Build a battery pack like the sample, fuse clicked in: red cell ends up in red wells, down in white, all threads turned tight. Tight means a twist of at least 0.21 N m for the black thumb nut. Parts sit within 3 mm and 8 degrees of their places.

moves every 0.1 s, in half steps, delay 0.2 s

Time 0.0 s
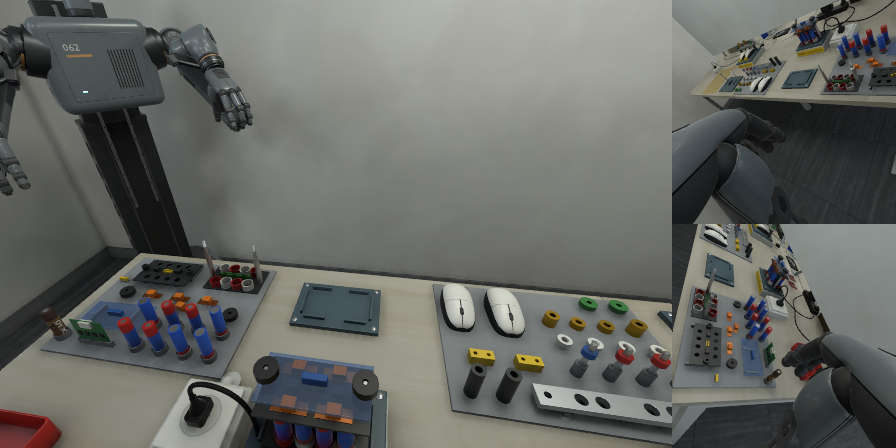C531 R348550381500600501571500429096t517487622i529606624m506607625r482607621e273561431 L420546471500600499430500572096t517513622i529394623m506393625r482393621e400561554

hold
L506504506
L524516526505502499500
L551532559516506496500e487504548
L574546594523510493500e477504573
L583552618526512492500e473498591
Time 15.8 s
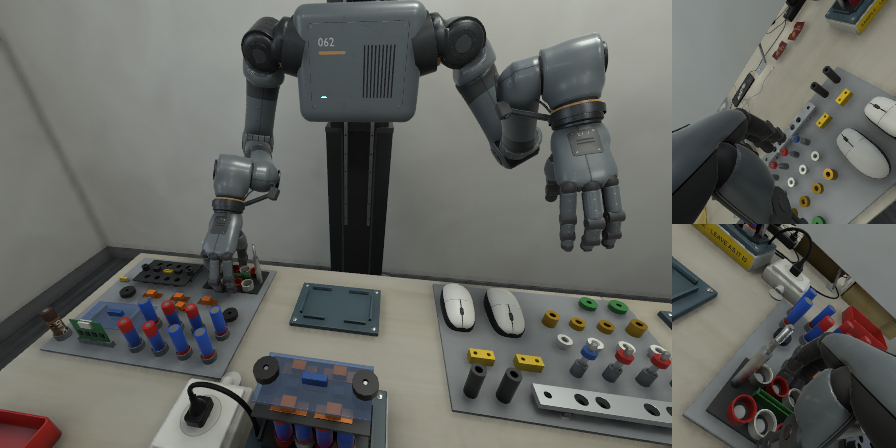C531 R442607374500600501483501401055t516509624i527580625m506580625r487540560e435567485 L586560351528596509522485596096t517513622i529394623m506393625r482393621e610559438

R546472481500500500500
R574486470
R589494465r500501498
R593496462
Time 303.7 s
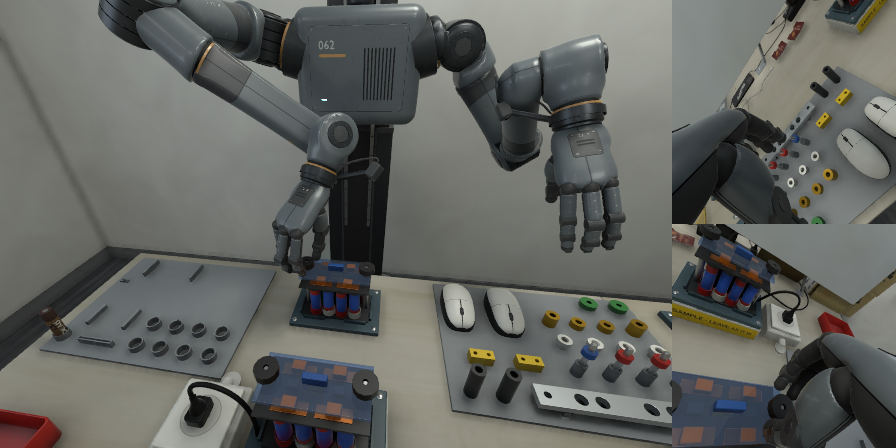C531 R483584357500600501456501410032t517522624i526570624m506570625r487540567e419486394 L586561351527596509523485596096t517513622i529394623m506393625r482393621e610560437

R500500504501386498500
R499502502501386498500
R497500501499386497500
R497500501499386497500
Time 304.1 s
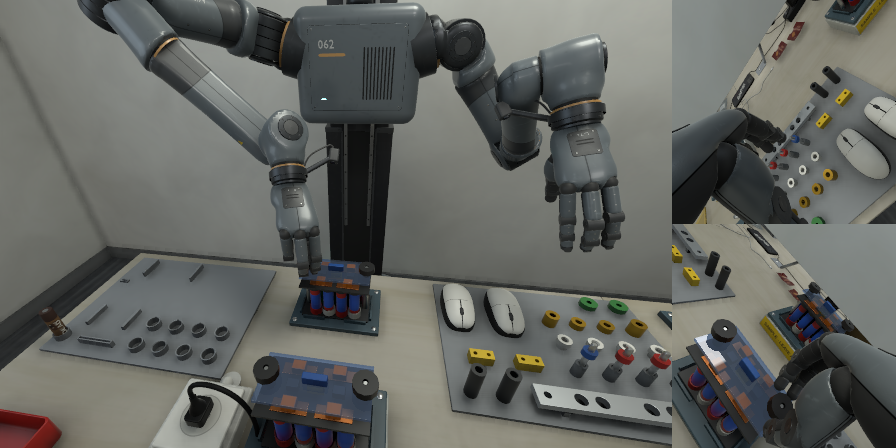C531 R483584358500600502540502408032t517522624i526570624m506570625r487540567e406481405 L586560351528596509523485596096t517513622i529394623m506393625r482393621e610560437

R500498500498386499500
R501498498500386500500e548472463
R499498497501386498500
R498500499503384499500e536534456
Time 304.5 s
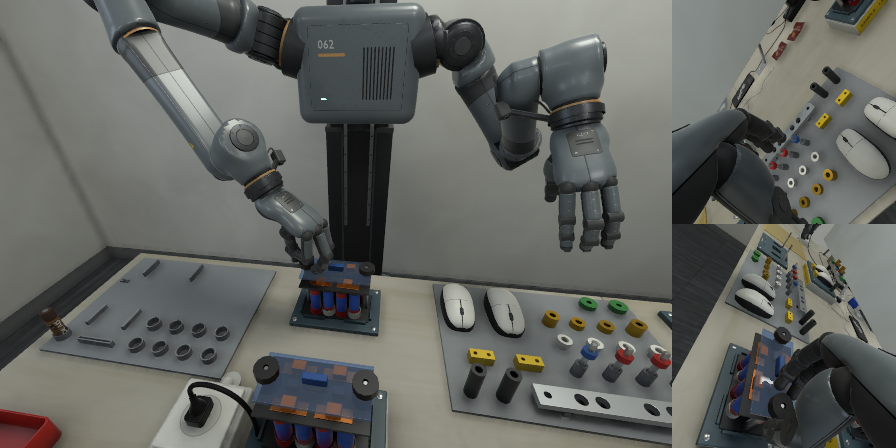C531 R483584358500600500596500471032t517522624i526570624m506570625r487540567e410475404 L586560351528596509523485596096t517513622i529394623m506393625r482393621e610560437

R497500501502386501500e534556455
R493502500501388503500
R498500496502386501500
R502498497502386501500
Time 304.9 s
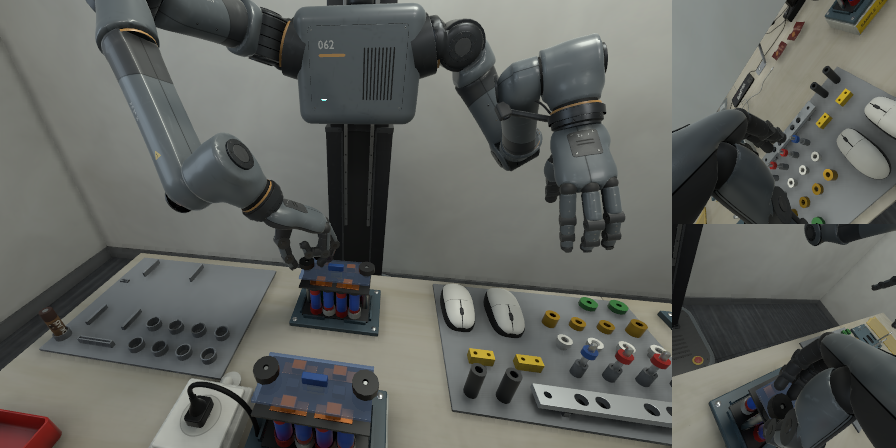C531 R482584358500600501584499554032t517522624i526570624m506570625r487540567e419483394 L585560351528596509523485596096t517513622i529394623m506393625r482393621e610560437

R504498498499386502500
R504498498500386500500
R503498499500386500500e574510474
R503498499499386502500
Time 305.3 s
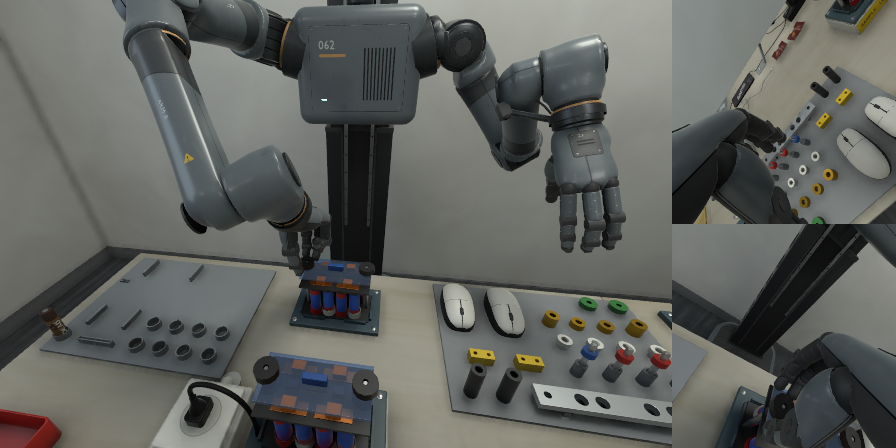C531 R482584358501600501514499599032t517522624i526570624m506570625r487540567e436486386 L586560351528596509523485596096t517513622i529394623m506393625r482393621e610560437

R504498498499386502500
R504498498499388502500
R504500498499396502500
R504500498499410502500
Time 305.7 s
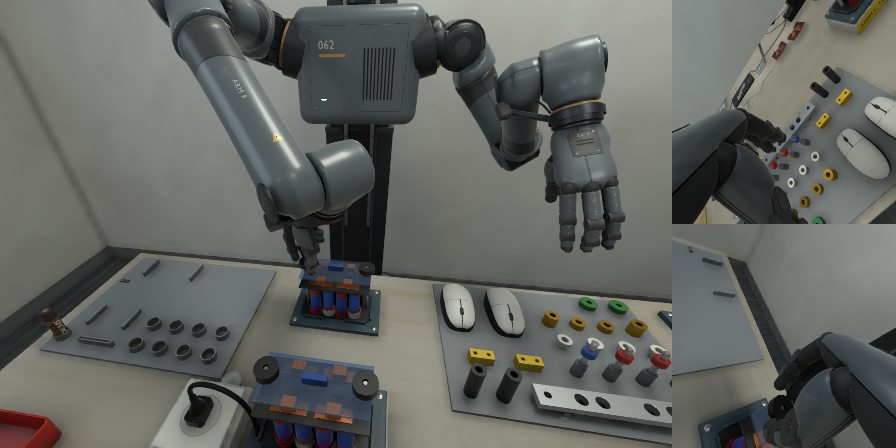C531 R481584357500600502435499576032t517522624i526570624m506570625r487540567e448483384 L586560351528596509523485596096t517513622i529394623m506393625r482393621e610560437

R502500501499446502500
R502500501500482500500
hold
hold
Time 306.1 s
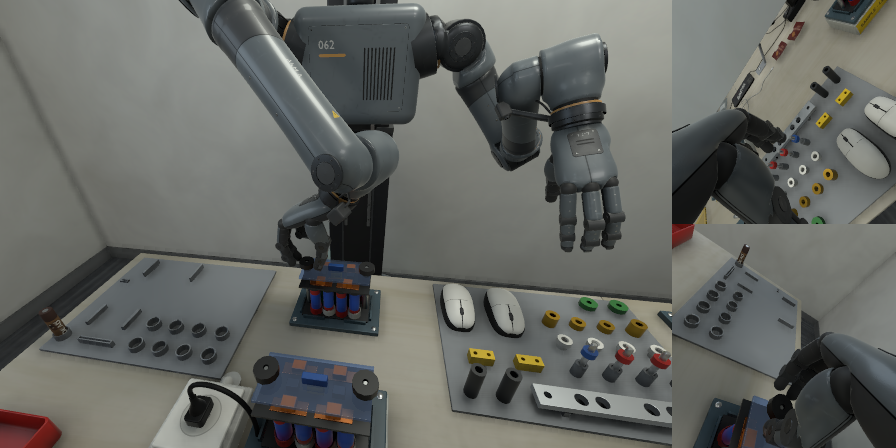C531 R482584357500600502409499541032t517522624i526570624m506570625r487540567e452479384 L586560351528596509523485596096t517513622i529394623m506393625r482393621e610560437

Rt500503500i500498500m500497500
R502500501499500502500t500505500i500496500m500495500
Rt500505500i500496500m500495500
Rt500505500i500496500m500494500
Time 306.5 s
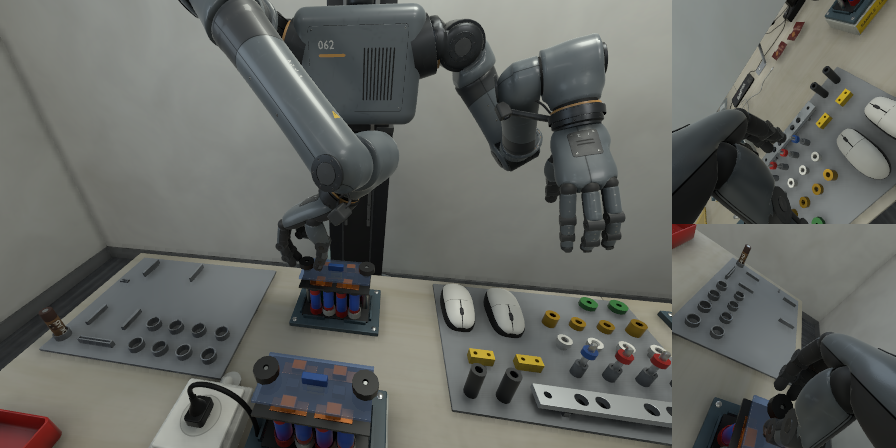C531 R482584357499600501409499541027t517525624i526569624m506568625r487540567e452479384 L586560351528596509523485596096t517513622i529394623m506393625r482393621e610560437

Rt500499500i500496500m500494500
R500500500500504500500i500496500m500499500
R500500500500522500500i500495500m500500499
R500500500500546500500t501505499i500499500m500496499e493518496
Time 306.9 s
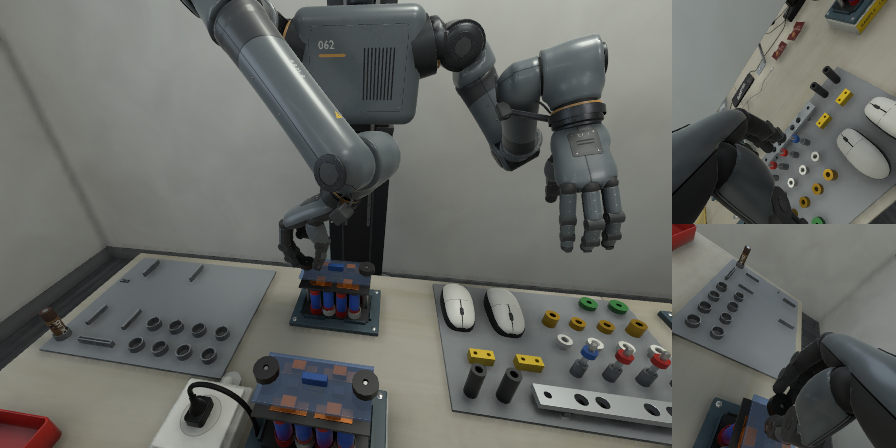C531 R482584357499600501409499542023t517525624i525564625m506564626r487540567e452479384 L586560351528596509523485596096t517513622i529394623m506393625r482393621e610560437

R500502500500576500500t501511498i500497499m500493498r500500498
R499502502500600500500t501514497i500496498m500492497r500500497
R499502502501610498500i500495498m500492497e451528503
R499502502499614497500t501514496i500494498m500491496r500500497
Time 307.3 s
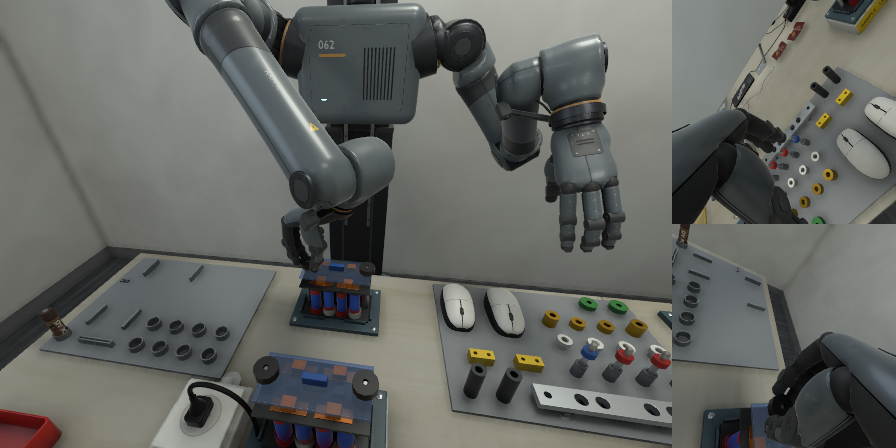C531 R482584357499600501444498583021t517527624i525563625m506564625r487540565e448485383 L586560351527596509523485596096t517513622i529394623m506393625r482393621e610560437

R499500502498614499500t501515496m500491496r500500497
R499500502500612500500t501516496i500494498m500490496r500500497
R500500500500612500500r500500497
R502500501498614499500r500500497e415488540
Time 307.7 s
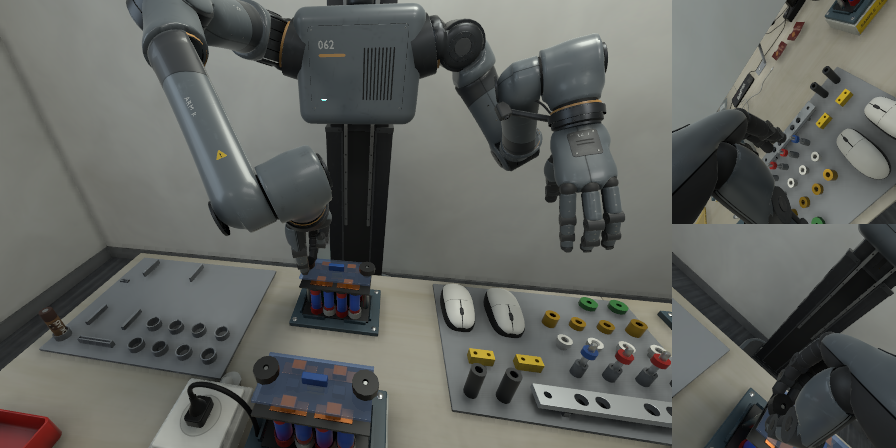C531 R482584358499600502526499597020t516527623i525563624m506564625r487540562e433488386 L586560351527596509523485596096t517513622i529394623m506393625r482393621e610560437

R502500501498614499500
R500500500498614499500t502515496r500501498
R500500500498612499500
R500500500498614499500
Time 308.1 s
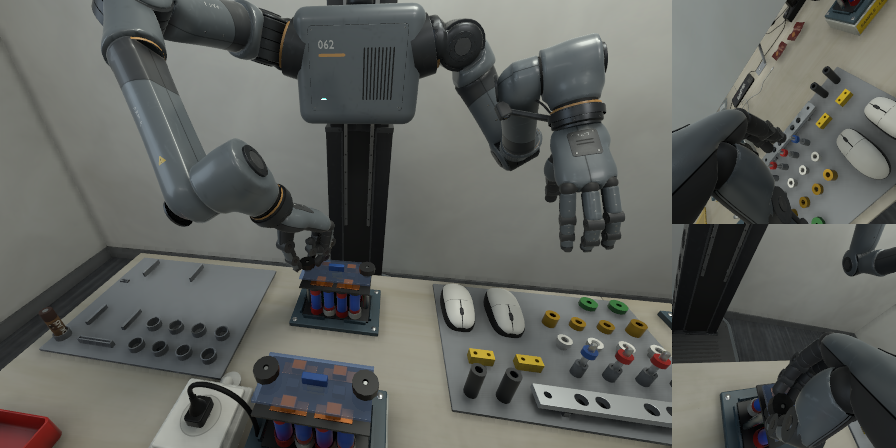C531 R482584358499600502590500543020t516528623i525563624m506564625r487540559e416485396 L586560351527596509523485596096t517513622i529394623m506393625r482393621e610560437

R500500500498614499500r500501499
R500500500497612501500
R501500498497612501500
R502500497496612500500r500501499e531452491
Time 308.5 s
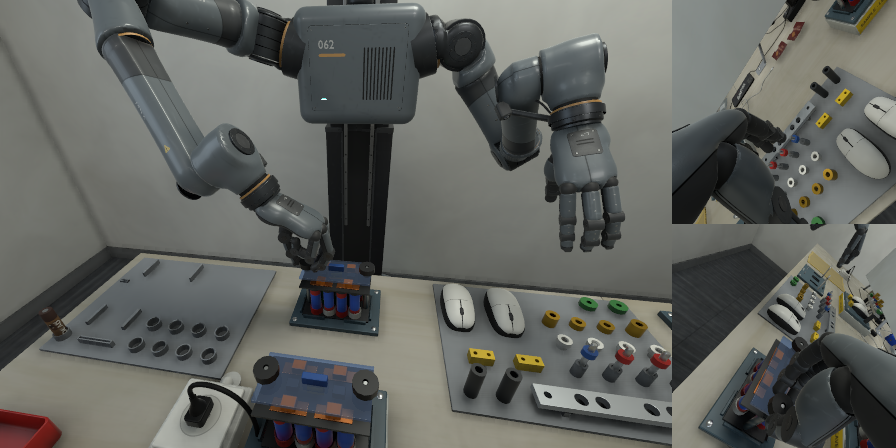C531 R483585358499600503591502460020t517528623i525563624m506564625r487542558e408478405 L586560351528596509523485596096t517513622i529394623m506393625r482393621e610560437

R502498497496614500500e520490486
R498500499499614502500e498540485
R496502500501612503500e497574475
R496502500501612503500
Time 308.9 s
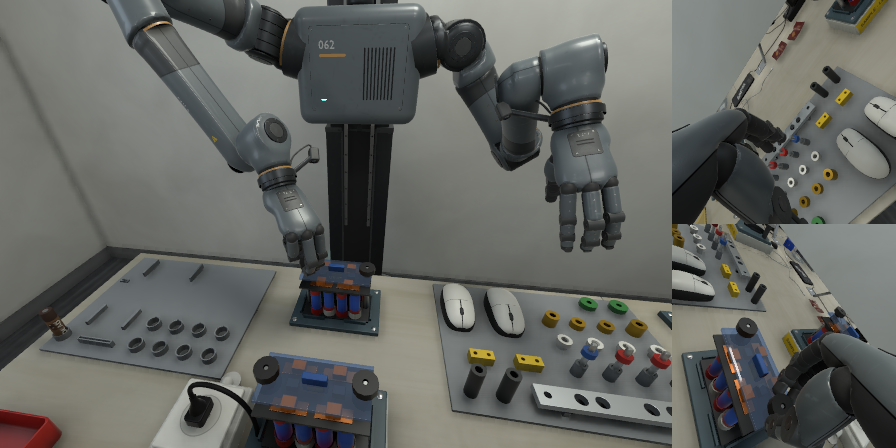C531 R483584357501600502529501404020t517527623i525563624m506563625r486542557e411476402 L586560351527596509523485596096t517513622i529394623m506393625r482393621e610560437

R496500500499614502500
R497500498498612503500e564534448
R497500501498604503500
R497500501501590503500e552532468
